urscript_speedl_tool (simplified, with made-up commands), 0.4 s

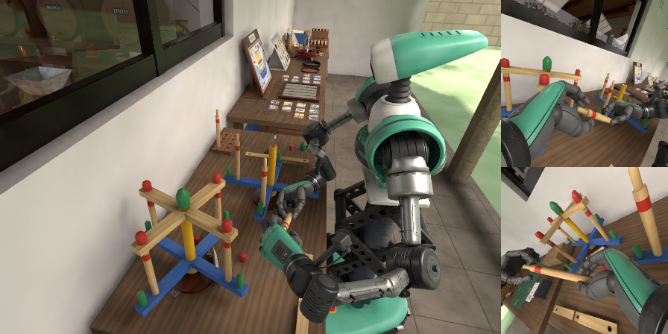R 129 597 634, -16 28 -95, -97 14 20, 10, tips 15 35 123, 24 60 125, 7 61 125, -10 43 56, -22 42 51. L 97 523 508, 22 52 83, 82 35 -44, 30, tips 15 -25 124, 24 -70 125, 6 -70 125, -10 -40 66, -22 -39 60. Base. Camera 774, 1 56 83, 100 -2 0

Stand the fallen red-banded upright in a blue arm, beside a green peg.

right: speedl(in_tool([0.000, 0.000, 0.000, 0.00, 0.00, 0.00]), a=5)
right: rq_move(255)
right: set_thumb([0.000, 0.000, 0.000])
right: set_index([0.000, 0.000, 0.000])
right: set_middle([0.000, 0.000, 0.000])
right: set_ring([0.000, 0.000, 0.000])
right: set_little([0.000, 0.000, 0.000])
left: speedl(in_tool([0.000, 0.001, 0.005, 0.00, 0.00, 0.00]), a=5)
left: rq_move(191)
left: set_thumb([0.000, -0.012, 0.001])
left: set_index([0.000, 0.012, 0.000])
left: set_middle([0.000, 0.013, 0.001])
left: set_ring([0.000, 0.000, -0.003])
left: set_little([0.000, 0.000, -0.001])
set_base([0.000, 0.000, 0.000])
